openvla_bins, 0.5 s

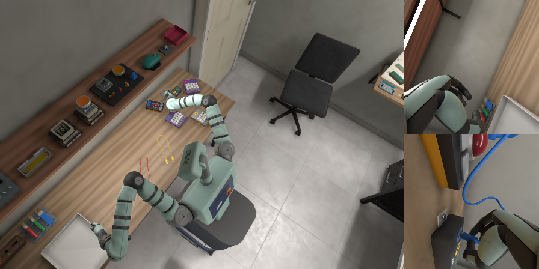R -224 -304 1811, 32 -35 88, -80 -59 6, 0, tips 12 32 90, 16 46 93, 5 37 53. L -495 458 1162, -55 37 75, 58 82 2, 14, tips 14 -21 90, 14 -58 91, 5 -36 62. Base. Camera 1533, 12 -46 -88

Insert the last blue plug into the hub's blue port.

128 128 128 128 128 128 1 128 128 128 128 128 128 128 128 128 128 128 128 128 128 128 45 128 128 128 128 128 128 128 128 128 128 128 128
